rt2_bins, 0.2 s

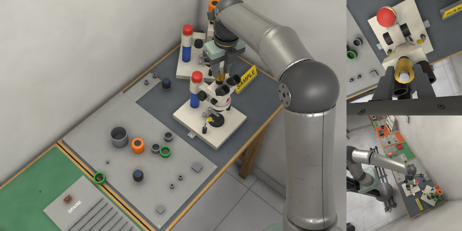R 501 -286 266, 0 0 -100, -34 -94 0, 28. Base. Camera 113 361 1118, 37 -42 -83, -74 -67 1

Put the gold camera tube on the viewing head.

0 128 128 126 128 128 128 254 128 128 128
